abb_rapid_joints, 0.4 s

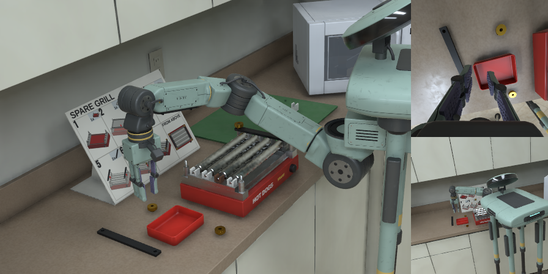R joints 13 116 -81 79 -66 102 -78, 699 276 131, 1 0 -100, -54 -84 -1, 29. Torso joints 616. Base. Camera 32 1466 894, 35 -84 -42, -93 -35 -7
MoveAbsJ [13.4,115.8,-81.2,78.5,-66.2,102.4,-77.7], vmax, fine, tool0;
g_MoveTo 29.1;
Set_torso [615.9];
Set_base [0.0,0.0,0.0];

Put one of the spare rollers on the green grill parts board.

MoveAbsJ [31.2,117.6,-71.6,95.4,-59.7,103.6,-52.6], vmax, fine, tool0;
